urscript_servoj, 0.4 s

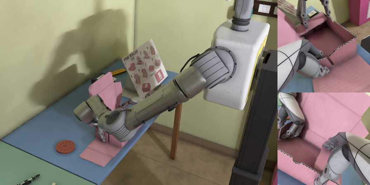R joints 29 32 -79 104 -17 -68 95, 529 -42 76, 21 11 -97, 98 5 21, 94, tips 10 -4 134, 25 106 135, 7 107 135, -11 107 131. L joints 41 29 -54 69 85 -65 -58, 587 134 18, -16 6 -99, 1 100 6, 0, tips 17 -42 134, 26 -56 135, 7 -55 133, -12 -55 130. Torso joints 900. Base. Camera -142 1184 1051, 39 -77 -51, -88 -48 3
servoj([0.5056, 0.5547, -1.3817, 1.8086, -0.2981, -1.1810, 1.6578]) # right
rq_move(23) # right
set_thumb([0.010, -0.004, 0.134]) # right
set_index([0.025, 0.106, 0.135]) # right
set_middle([0.007, 0.107, 0.135]) # right
set_ring([-0.011, 0.107, 0.131]) # right
servoj([0.7158, 0.5066, -0.9344, 1.2085, 1.4903, -1.1368, -1.0169]) # left
rq_move(255) # left
set_thumb([0.017, -0.042, 0.134]) # left
set_index([0.026, -0.056, 0.135]) # left
set_middle([0.007, -0.055, 0.133]) # left
set_ring([-0.012, -0.055, 0.130]) # left
set_torso([0.900])
set_base([0.000, 0.000, 0.0000])

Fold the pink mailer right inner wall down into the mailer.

servoj([0.5532, 0.5638, -1.3916, 1.8140, -0.1605, -1.1826, 1.5848]) # right
rq_move(31) # right
set_thumb([0.010, -0.001, 0.135]) # right
set_index([0.025, 0.106, 0.136]) # right
set_middle([0.007, 0.106, 0.136]) # right
servoj([0.7295, 0.4770, -0.9407, 1.1343, 1.5104, -1.1578, -1.0468]) # left
set_thumb([0.019, -0.063, 0.126]) # left
set_index([0.023, -0.046, 0.131]) # left
set_middle([0.006, -0.052, 0.133]) # left
set_ring([-0.011, -0.055, 0.130]) # left
set_base([0.000, 0.000, -0.0001])
